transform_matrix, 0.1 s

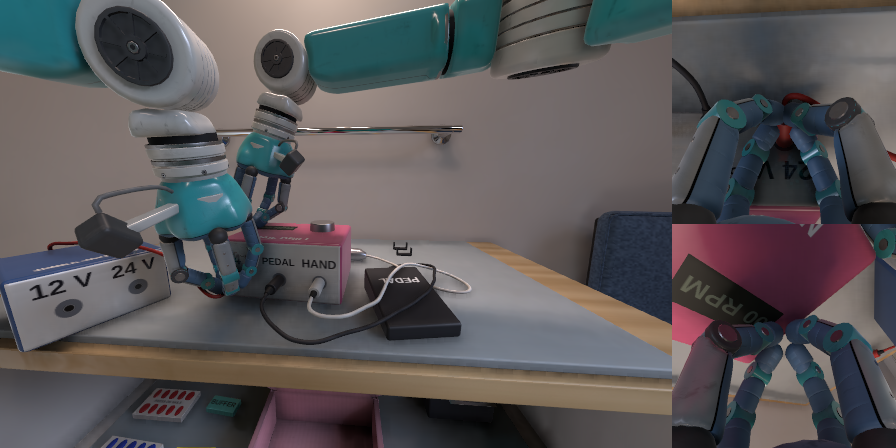R 540 20 104, 14 29 -95, 38 87 32, 8, tips 0 -10 122, 11 0 123, 0 11 123, -11 0 123. L 435 41 46, 21 -9 -97, -38 91 -17, 7, tips 0 7 120, 7 0 121, 0 -13 124, -15 0 123. Base. Camera 169 -23 164, 95 -24 -19, -24 -97 0
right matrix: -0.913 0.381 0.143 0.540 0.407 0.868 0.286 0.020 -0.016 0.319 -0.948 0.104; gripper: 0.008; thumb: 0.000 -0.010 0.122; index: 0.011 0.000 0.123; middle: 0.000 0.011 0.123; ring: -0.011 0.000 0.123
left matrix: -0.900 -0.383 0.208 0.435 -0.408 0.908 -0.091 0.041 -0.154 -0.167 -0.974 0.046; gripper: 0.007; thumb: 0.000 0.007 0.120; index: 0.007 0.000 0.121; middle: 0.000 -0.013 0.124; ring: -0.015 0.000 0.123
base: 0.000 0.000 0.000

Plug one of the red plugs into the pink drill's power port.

right matrix: -0.914 0.382 0.134 0.537 0.405 0.869 0.284 0.021 -0.008 0.314 -0.949 0.097; gripper: 0.019; thumb: 0.000 -0.022 0.127; middle: 0.000 0.012 0.122
left matrix: -0.898 -0.383 0.215 0.436 -0.409 0.908 -0.093 0.041 -0.160 -0.172 -0.972 0.047; gripper: 0.000; thumb: 0.000 -0.003 0.113; index: -0.010 0.000 0.109; middle: 0.000 0.012 0.107; ring: 0.009 0.000 0.108
